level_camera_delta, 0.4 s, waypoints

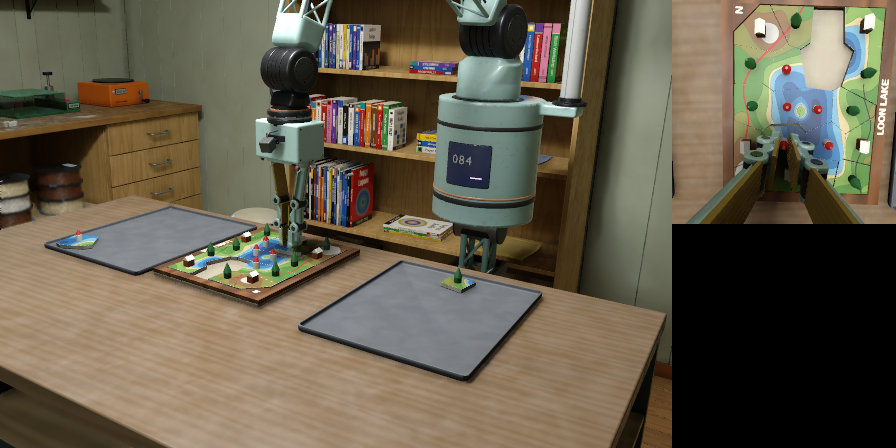R -88 438 1338, 0 100 0, -77 0 64, 12. Camera 1298, 1 29 96, 100 -2 0

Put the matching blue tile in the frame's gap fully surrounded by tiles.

R500509500500500500488
